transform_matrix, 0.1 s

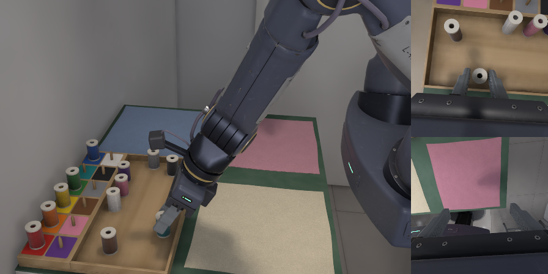R 315 -202 221, 0 0 -100, 0 -100 0, 110. L 518 207 42, 50 0 -87, 0 -100 0, 33. Base. Camera 365 810 570, 11 -86 -50, -99 -13 1
right matrix: 1.000 0.000 -0.002 0.315 0.000 -1.000 -0.001 -0.202 -0.002 0.001 -1.000 0.221; gripper: 0.110
left matrix: 0.867 -0.001 0.498 0.518 -0.002 -1.000 0.002 0.207 0.498 -0.003 -0.867 0.042; gripper: 0.033
base: 0.000 0.000 0.000

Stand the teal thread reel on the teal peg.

right matrix: 1.000 -0.001 -0.002 0.315 -0.001 -1.000 -0.001 -0.202 -0.002 0.001 -1.000 0.221
left matrix: 0.867 -0.001 0.499 0.518 -0.002 -1.000 0.002 0.207 0.499 -0.003 -0.867 0.042; gripper: 0.030
